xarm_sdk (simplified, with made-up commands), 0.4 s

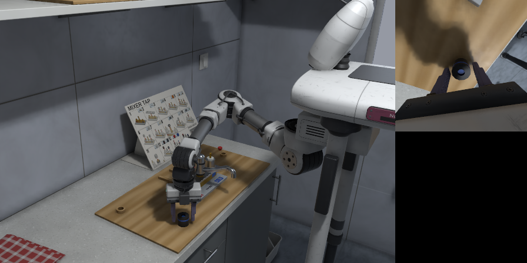R 537 238 36, 0 0 -100, -77 -64 0, 53. Base. Camera -73 1123 801, 50 -78 -39, -84 -55 3
arm.set_servo_cartesian([537.0, 238.5, 36.5, 179.8, 0.0, -50.4])
arm.set_gripper_position(410)
base.move(0.0, 0.0, 0.0)

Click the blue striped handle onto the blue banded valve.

arm.set_servo_cartesian([537.0, 238.5, 33.5, 179.9, 0.0, -50.5])
arm.set_gripper_position(101)
